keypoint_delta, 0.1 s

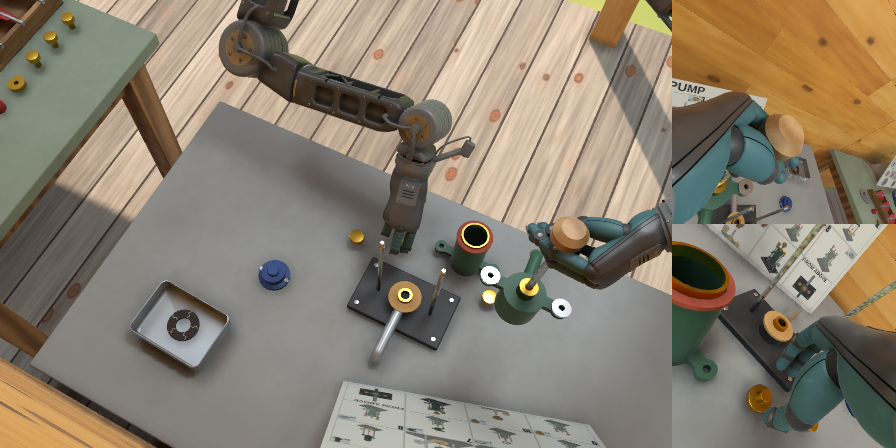R 93 1108 527, -10 99 2, -24 -1 -97, 46, tips 15 16 124, 24 77 125, 6 77 125, -10 40 67. L 225 740 349, -81 32 49, 45 -19 87, 0, tips 15 -54 119, 23 -47 123, 5 -36 117, -10 -44 56. Base. Camera 1174, -2 90 44, 100 3 0

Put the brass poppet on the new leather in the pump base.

R501502500509500501494500505t499500500i501500500m500500500r500499500 L500497499501502500501502500t515470476i494522486m499506494r500500500 B500500500
